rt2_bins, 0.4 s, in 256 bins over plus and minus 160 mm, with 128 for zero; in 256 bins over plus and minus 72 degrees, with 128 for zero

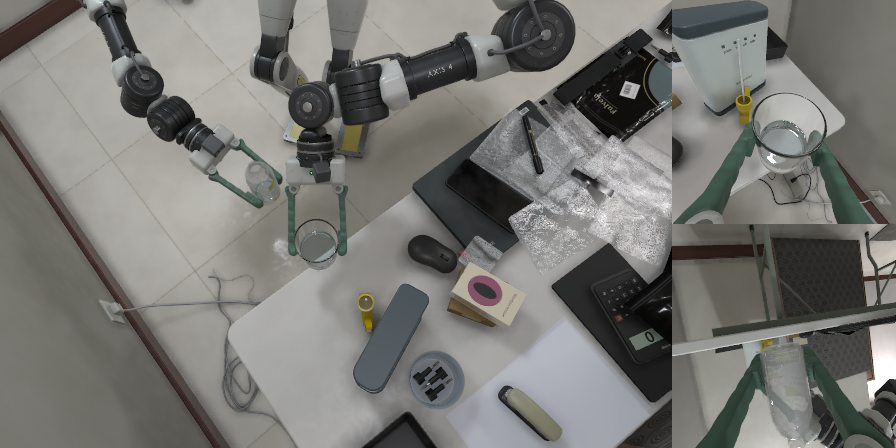R 574 89 24, 34 92 -21, -94 34 0, 49. L 685 245 112, 77 19 -61, 27 -96 4, 71. Camera 906 405 985, -29 -15 -94, -28 96 -7

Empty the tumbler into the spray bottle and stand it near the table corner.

0 128 128 128 128 128 128 160 77 100 137 121 129 100 111
